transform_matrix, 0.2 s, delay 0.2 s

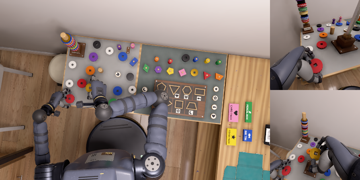R 448 42 266, 11 47 -87, 97 -23 -1, 25, tips 16 19 107, 16 75 108, 6 45 62, -10 43 56, -22 42 51. L 419 211 18, -7 -49 -87, -99 14 0, 43, tips 15 -7 121, 15 -86 120, 6 -44 74, -10 -40 66, -21 -39 60. Base. Camera 333 -174 1458, 7 -1 -100, -9 -100 0
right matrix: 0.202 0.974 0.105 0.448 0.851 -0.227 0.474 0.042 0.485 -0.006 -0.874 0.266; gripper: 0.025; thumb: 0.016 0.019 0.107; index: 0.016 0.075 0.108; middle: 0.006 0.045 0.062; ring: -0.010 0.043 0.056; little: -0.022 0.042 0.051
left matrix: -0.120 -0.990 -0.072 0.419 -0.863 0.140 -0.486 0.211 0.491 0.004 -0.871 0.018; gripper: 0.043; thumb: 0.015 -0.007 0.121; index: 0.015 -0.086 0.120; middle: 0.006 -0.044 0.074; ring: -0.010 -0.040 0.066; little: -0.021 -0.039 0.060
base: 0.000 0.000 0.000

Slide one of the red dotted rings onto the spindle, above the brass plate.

right matrix: 0.215 0.970 0.108 0.449 0.849 -0.241 0.469 0.043 0.482 -0.009 -0.876 0.213; gripper: 0.010; thumb: 0.017 0.027 0.105; index: 0.017 0.066 0.105; little: -0.021 0.041 0.052
left matrix: -0.140 -0.987 -0.082 0.419 -0.860 0.162 -0.485 0.211 0.491 0.002 -0.871 0.001; gripper: 0.032; thumb: 0.016 -0.015 0.107; index: 0.016 -0.078 0.108; ring: -0.010 -0.040 0.067; little: -0.021 -0.039 0.059
